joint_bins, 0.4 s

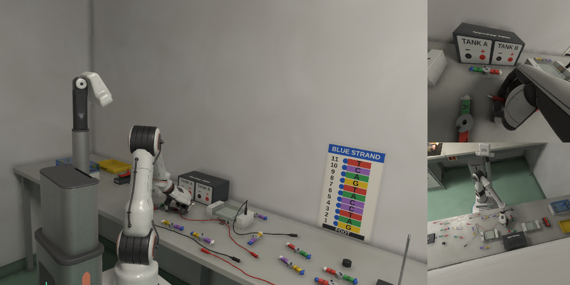R joints -44 7 124 -71 30 115, 525 357 -2, 12 35 -93, 95 -31 0, 9, tips 24 45 154, 25 88 157, 9 62 105, -14 57 94, -31 55 84. Torso joints 318. Base. Camera -521 -884 720, 71 68 -21, 70 -71 7

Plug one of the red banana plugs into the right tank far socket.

129 127 129 128 126 127 5 128 131 128 128 124 128 128 128 128 128 128 128 128 128 128 128 128 128 128
